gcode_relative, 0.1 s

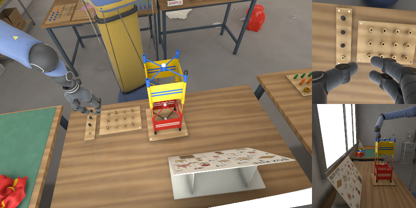R 546 -469 192, -4 7 -100, 41 91 5, 22, tips 0 -23 176, 15 22 178, -15 21 178. Base. Camera 1150 -404 869, -54 27 -80, 53 85 -7

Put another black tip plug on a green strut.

G91 G1 X-8.9 Y-11.6 Z-18.4 A0.0 B0.0 C0.0 S21.2
